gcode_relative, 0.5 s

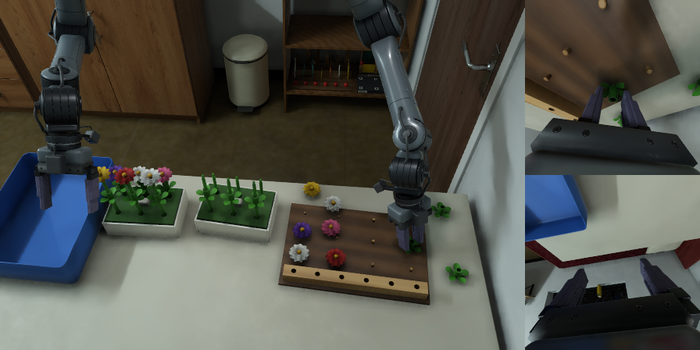R 450 -219 1042, 57 0 -82, 0 100 0, 94. L 314 540 797, 28 20 -94, -58 81 0, 34. Base. Camera 964 294 1787, -64 -12 -76, -12 99 -5

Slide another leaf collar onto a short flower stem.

T2 G91 G1 X0.2 Y-0.3 Z0.5 A0.0 B0.0 C0.0 S10.0
